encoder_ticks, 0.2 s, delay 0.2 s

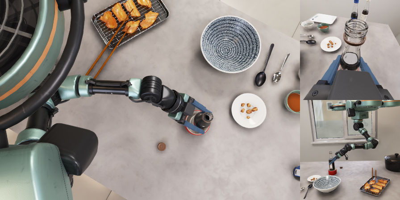R joints -96 54 101 113 -74 -47 27, 506 42 125, 61 -50 -62, -63 -78 1, 55. Torso joints 727. Camera 318 14 1019, 4 16 -99, 96 -26 -1
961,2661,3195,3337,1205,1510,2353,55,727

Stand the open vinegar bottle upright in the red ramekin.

949,2630,3233,3292,1207,1540,2410,44,727
